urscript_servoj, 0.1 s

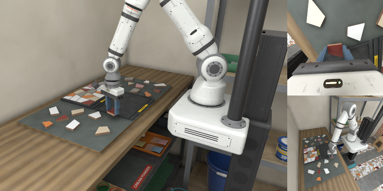R joints -24 33 125 1 21 -52, 446 170 62, 0 0 -100, 96 -27 0, 48. Torso joints 591. Base. Camera -115 985 573, 41 -82 -40, -89 -46 4
servoj([-0.4125, 0.5789, 2.1889, 0.0108, 0.3715, -0.9000])
rq_move(143)
set_torso([0.591])
set_base([0.000, 0.000, 0.0000])

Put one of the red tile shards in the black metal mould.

servoj([-0.3839, 0.5613, 2.2335, 0.0130, 0.3463, -1.3671])
rq_move(157)
set_base([0.000, 0.000, 0.0001])
